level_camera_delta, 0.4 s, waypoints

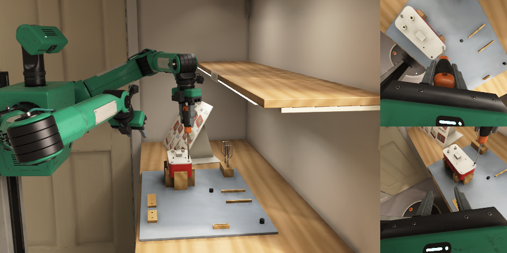R -184 325 1402, 20 64 74, 96 1 -27, 46. L -13 306 1522, 3 100 0, 69 -2 -72, 32. Base. Camera 577, 0 21 98, 100 1 0

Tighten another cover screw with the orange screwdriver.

R500500500 L501505500499468500490 B500500500
